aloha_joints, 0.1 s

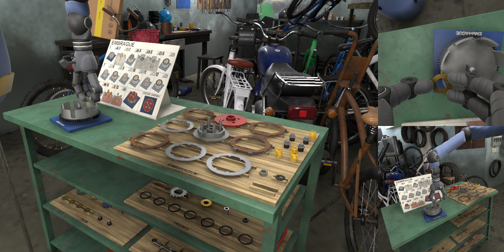R joints 91 10 -111 92 -70 0 115, 724 91 94, 0 -1 -100, 54 84 -1, 21, tips 0 -24 158, 15 20 161, -15 20 160. Torso joints 784. Base. Camera -170 -511 403, 90 24 -37, 25 -97 0
[1.586, 0.170, -1.933, 1.613, -1.218, -0.004, 2.014, 0.14, 0.000, -0.024, 0.158, 0.015, 0.020, 0.161, -0.015, 0.020, 0.160, 0.784, 0.000, 0.000, 0.000]

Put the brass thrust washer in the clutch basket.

[1.575, 0.105, -1.924, 1.523, -1.221, 0.012, 1.971, 0.04, 0.000, -0.021, 0.157, 0.015, 0.018, 0.160, -0.015, 0.018, 0.160, 0.784, 0.000, 0.000, 0.000]
